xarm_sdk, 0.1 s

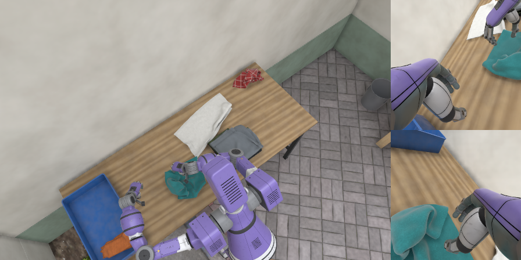R 497 88 113, 0 -1 -100, 89 46 -1, 48, tips 15 16 124, 21 79 126, 4 78 125, -13 79 122. L 511 357 204, -1 1 -100, -77 64 1, 41, tips 15 -19 124, 21 -75 126, 4 -75 125, -12 -75 122. Base. Camera -87 275 1983, 37 -22 -90, -59 -80 -5
right.set_servo_cartesian([497.1, 87.9, 112.8, -179.5, 0.5, 117.5])
right.set_gripper_position(422)
right.move_thumb(15.0, 15.6, 124.2)
right.move_index(21.4, 78.6, 125.5)
right.move_middle(4.1, 77.8, 125.4)
right.move_ring(-12.7, 78.9, 121.5)
left.set_servo_cartesian([510.8, 356.6, 203.6, 179.3, -0.2, -129.5])
left.set_gripper_position(362)
left.move_thumb(14.9, -19.0, 124.1)
left.move_index(21.2, -74.9, 125.7)
left.move_middle(3.9, -74.8, 125.5)
left.move_ring(-12.3, -75.5, 121.5)
base.move(0.0, 0.0, 0.0)

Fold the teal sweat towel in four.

right.set_servo_cartesian([503.1, 105.1, 92.8, -179.8, 0.1, 115.5])
right.set_gripper_position(423)
right.move_thumb(15.1, 15.3, 124.2)
right.move_index(21.4, 78.4, 125.1)
right.move_middle(4.1, 77.6, 124.9)
right.move_ring(-12.7, 79.0, 121.5)
left.set_servo_cartesian([510.7, 356.4, 203.7, 179.3, -0.2, -129.5])
left.move_thumb(15.1, -18.8, 124.1)
left.move_index(21.1, -74.9, 125.7)
left.move_middle(4.0, -74.6, 125.4)
left.move_ring(-12.3, -75.9, 121.5)
base.move(-0.1, 0.2, 0.0)
